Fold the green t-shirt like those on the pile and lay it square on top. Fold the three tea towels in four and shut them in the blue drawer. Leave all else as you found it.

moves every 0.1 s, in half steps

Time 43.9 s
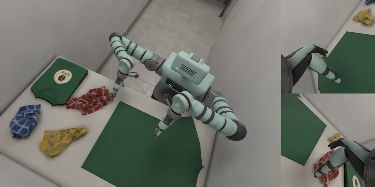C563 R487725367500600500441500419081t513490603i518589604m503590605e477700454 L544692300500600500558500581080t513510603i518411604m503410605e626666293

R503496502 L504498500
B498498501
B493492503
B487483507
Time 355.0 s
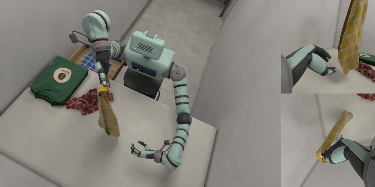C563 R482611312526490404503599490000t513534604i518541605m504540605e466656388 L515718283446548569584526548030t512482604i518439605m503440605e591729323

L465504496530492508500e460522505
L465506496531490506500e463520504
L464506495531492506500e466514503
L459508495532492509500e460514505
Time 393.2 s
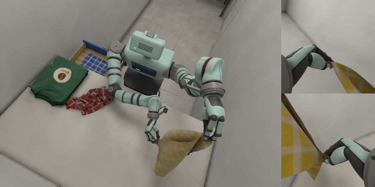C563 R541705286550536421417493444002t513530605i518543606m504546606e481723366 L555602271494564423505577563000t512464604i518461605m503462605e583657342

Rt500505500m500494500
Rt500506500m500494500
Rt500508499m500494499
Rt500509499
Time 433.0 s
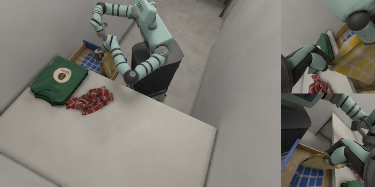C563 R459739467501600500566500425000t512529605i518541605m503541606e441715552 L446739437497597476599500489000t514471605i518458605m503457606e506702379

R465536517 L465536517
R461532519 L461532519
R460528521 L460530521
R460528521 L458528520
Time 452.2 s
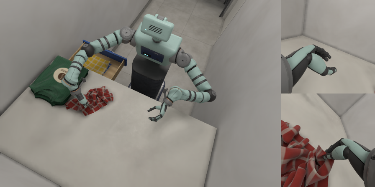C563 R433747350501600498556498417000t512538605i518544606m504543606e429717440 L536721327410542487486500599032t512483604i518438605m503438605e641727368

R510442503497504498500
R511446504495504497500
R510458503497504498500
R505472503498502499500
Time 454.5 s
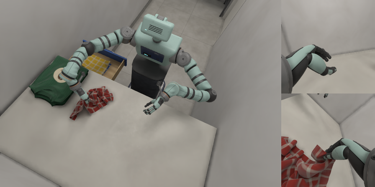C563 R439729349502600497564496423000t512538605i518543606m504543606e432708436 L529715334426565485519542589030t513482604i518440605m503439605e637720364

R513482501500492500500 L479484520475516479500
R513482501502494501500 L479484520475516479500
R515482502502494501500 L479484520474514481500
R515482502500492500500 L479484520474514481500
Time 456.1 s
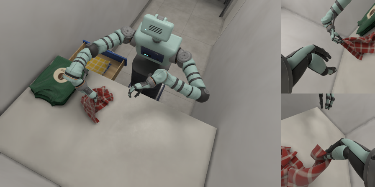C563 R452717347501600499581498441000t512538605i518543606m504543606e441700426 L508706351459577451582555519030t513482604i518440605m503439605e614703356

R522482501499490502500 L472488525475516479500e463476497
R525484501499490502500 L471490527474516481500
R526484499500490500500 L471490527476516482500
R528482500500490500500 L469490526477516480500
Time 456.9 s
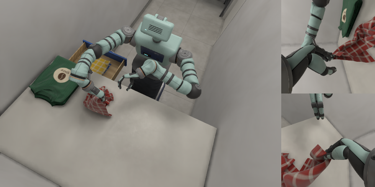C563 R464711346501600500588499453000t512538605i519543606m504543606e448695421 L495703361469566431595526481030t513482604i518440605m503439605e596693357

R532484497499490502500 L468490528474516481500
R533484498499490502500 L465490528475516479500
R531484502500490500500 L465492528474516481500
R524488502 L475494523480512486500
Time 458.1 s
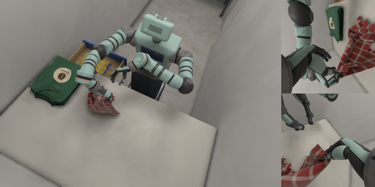C563 R472707344500600500592500461000t512539605i519543606m504543606e455692417 L484701368469553421593500463030t513482604i518440605m503439605e583686360

hold
hold
hold
hold
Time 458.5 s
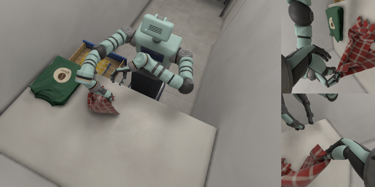C563 R472707344500600500592500461000t512539605i519543606m504543606e455692417 L485701368469553421593500463030t513482604i518440605m503439605e584686360

L504502498494504503500t500502500i500498500m500498500
L506508494489508507500
L507514492485510510500
L506516490481514512500
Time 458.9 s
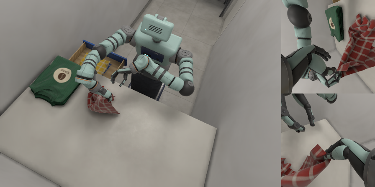C563 R472707344500600500592500461000t512539605i519543606m504543606e455692417 L485703367462545419591501458033t512483604i518438605m503437605e586691359

L507518488479516513500
L509518489479516513500
L507518488479514516500
L506518490479514516500
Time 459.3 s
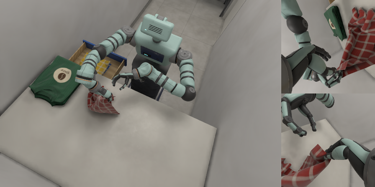C563 R472707344500600500592500461000t512539605i519543606m504543606e455692417 L486707364449528419585504448033t512484604i518438605m503437605e593702355

L506518490479516513500
L507516488479516513500
L507516488479514513500
L505518487479514513500
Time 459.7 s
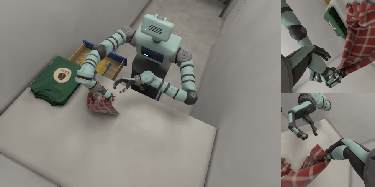C563 R472707344500600500592500461000t512539605i519543606m504543606e455692417 L487710361438509422578503438033t512484604i518438605m503437605e600712354

R501498505 L504518489480516514500
L504518489480514514500
L505512491484510512500
L503506495489508507500
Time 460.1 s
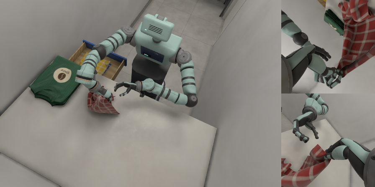C563 R472707344500600500592500461000t512539605i519543606m504543606e455692417 L487714358430492429571501430033t512484604i518438605m503437605e605723355

L501502498
hold
hold
hold
hold
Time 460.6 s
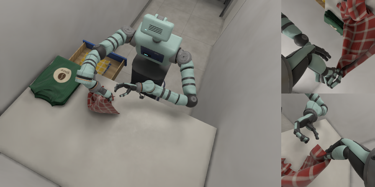C563 R472707344500600500592500461000t512539605i519543606m504543606e455692417 L487714358429489430570500429033t512484604i518438605m503437605e605724356

L497496498
L489496491
L482494487
L477494484
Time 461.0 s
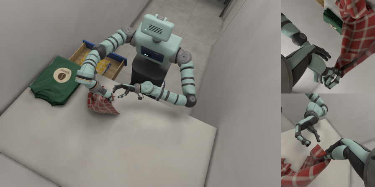C563 R472707344500600500592500461000t512539605i519543606m504543606e455692417 L484714355429490430570500429033t512484604i518438605m503437605e603724355

L476494486
L476494489
L482494492
L488494497
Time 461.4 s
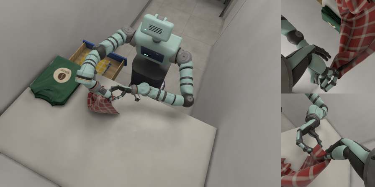C563 R472707344500600500592500461000t512539605i519543606m504543606e455692417 L479714352429490430570500429033t512484604i518438605m503437605e599723355

L494496499
hold
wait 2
Lt500495500i500504500m500505500
hold
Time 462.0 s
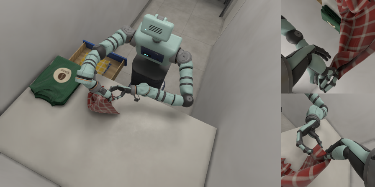C563 R472707344500600500592500461000t512539605i519543606m504543606e455692417 L479714352429490430570500429032t513483604i518438605m503438605e598723355

Li500504500m500505500
Lt500497500i500504500m500505500
Lt500497500i500504500m500505500
Li500504500m500505500
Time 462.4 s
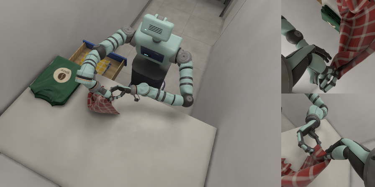C563 R472707344500600500592500461000t512539605i519543606m504543606e455692417 L479714352429490430570500429021t513478604i518444605m503445605e598723355

Lt500497500i500504500m500505500
Lt500497500i500504500m500505500
Lt500497500i500504500m500505500
Lt500496500i500505500m500505500
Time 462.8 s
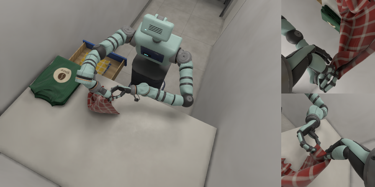C563 R472707344500600500592500461000t512539605i519543606m504543606e455692417 L479714352429490430570500429012t513475604i518449605m503451605e598723355

Lt500496500i500505500m500505500
Lt500496500i500505500m500505500
Lt500496500i500505500m500505500
Lt500496500i500505500m500505500
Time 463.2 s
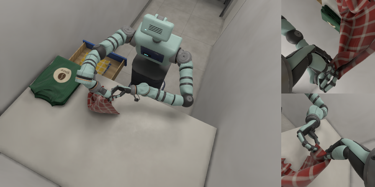C563 R472707344500600500592500461000t512539605i519543606m504543606e455692417 L479714352429490430570500429002t513471604i518454606m503457606e598723355

Lt500496500i500505499m500506499
Lt500496500i500506499m500504500
Lt500495500
Lt500494500
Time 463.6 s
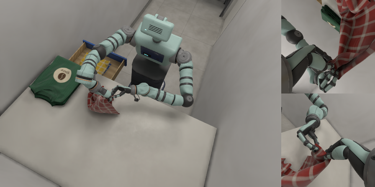C563 R472707344500600500592500461000t512539605i519543606m504543606e455692417 L479714352429490430570500429000t513469605i519458605m503460607e598723355

Lt500491497i499504498m501505497
Lt502476489i497515493m501509494
Lt505464479i496523487m502514491
Lt505461476i496525485m501515490
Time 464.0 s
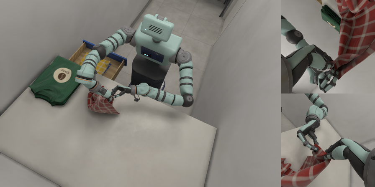C563 R472707344500600500592500461000t512539605i519543606m504543606e455692417 L479714352429490430570500429000t513467605i518460605m505460606e598723355

hold
Lt505463477
hold
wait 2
Rt507535480i497477488m501488493
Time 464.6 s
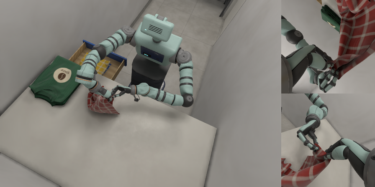C563 R472707344500600500592500461000t512539605i519543606m504543606e455692417 L479714352429490430570500429000t513466604i518460605m503461606e598723355

Rt503515492i498493496m500500497
Rt502488500i499512500m501513500
Rt503480500i500518500m502519500
Rt503474500i500520499m501517500
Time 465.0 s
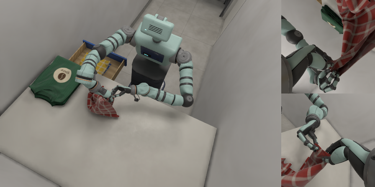C563 R472707344500600500592500461017t513527605i518556606m503557605e455692417 L479714352429490430570500429000t513466604i518460605m503462605e598723355

Rt501482499i500512499
Rt500493500i500504500m500503500
Ri500499500
hold
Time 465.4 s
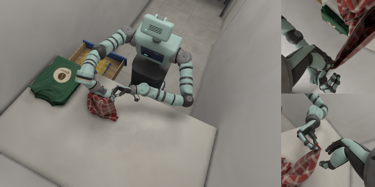C563 R472707344500600500592500462034t513516604i518563605m503563605e455692417 L479714352429490430570500429000t513466604i518460605m503462605e598723355

Ri500499500
hold
R502494504
R501492505
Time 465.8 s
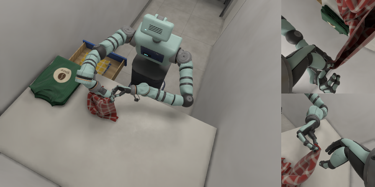C563 R472707344500600500592500462034t513516605i518562605m503563605e455692417 L479714352429490430570500429000t513466604i518460605m503462605e598723355

R500490504
R495486504
R495482504e523494492
R500484504e522496490
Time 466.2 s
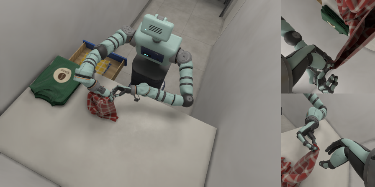C563 R471704344500600500592500462034t513516605i518562605m503563605e457691416 L479714352429490430570500429000t513466604i518460605m503462605e598723355

hold
hold
hold
hold
R496494507502508501500 L507494504501496503500
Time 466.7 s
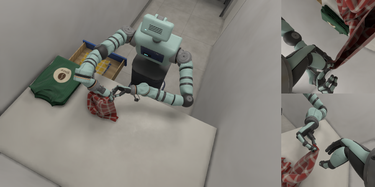C563 R471703344500600500592500461034t513516605i518562605m503563605e458690416 L479713352429489430570500429000t513466604i518460605m503462605e598723355

R491490508505518503500 L515492506502490504500
R485488510510526503500 L522488506503486506500
R484486512511532504500 L528482504504484509500
R485486510510534506500 L530478501506484510500e508514502
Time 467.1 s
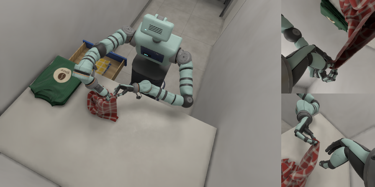C563 R468701346498600508582507443034t513516605i518562605m503563605e455689418 L484711352438488423577506437000t513466604i518459605m503462605e599727356

R485488510510534503500 L531474499507482508500e506508501
R488488509510534503500 L531470495507482511500
R491488508508534502500 L530464492508480514500
R493490508504536500500 L534456489510478515500
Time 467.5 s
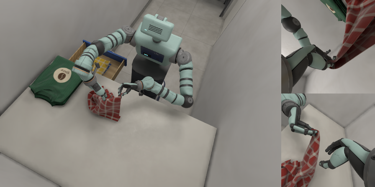C563 R465699347499599515563512424034t513516605i518562605m503563605e452687420 L491704350450489414584517449000t513465604i518459605m503462605e601730356

R493490508501536498500 L536448486513478517500
R493490508500534500500 L537440484512478519500
R496490507500534500500 L537436484512478519500
R497492505501532498500 L537434484512480519500
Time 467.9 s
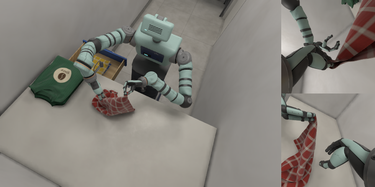C563 R463698348504599516541513410034t513516605i518562605m503563605e447687425 L500692346466493406588533466000t513465604i518459605m503462605e599730357

R497494505501532498500 L536434482511480518500e485486498
R499494506499532497500 L537434480511480518500e483482497
R500494507498532496500 L538434483514480520500e479486497
R504496505493530492500 L538434483516484521500
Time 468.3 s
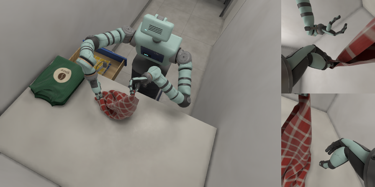C563 R463697348510599513518511402034t513516605i518562605m503563605e443686428 L508678341480499402586548482000t513464604i518458605m503462605e595727356

R509496505489530487500 L541434482516486521500
R511498504489530487500 L541434482515486522500
R516500505489528487500 L539434481517486523500
R521500503488528484500 L541432482517488523500m502512492
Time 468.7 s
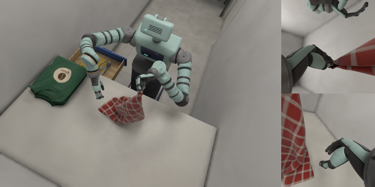C563 R466698348522598501496502400034t513516605i518562605m503563605e438688434 L517665336489510401578563498000t514463604i518457606m504465603e590723356

R524500502488528484500 L541434482518488522500
R527500502489528487500 L541434482518486522500i496527484m501509494
R530498501489528487500 L541432482515486522500
R531498502487530486500 L539432481515488522500e480458502
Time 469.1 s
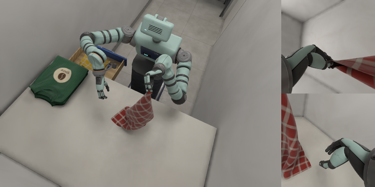C563 R472698347531594487474495404034t513516605i518562605m503563605e435688437 L526651331496522402566574514000t515462603i518457606m504467603e583716356

R533500503487528486500 L539434481517488523500e482454503
R533500503487524483500 L542432483518488522500t504468479
R532502500484518479500 L542432483518490522500
R532504497482512476500e489518507 L539436481518494522500
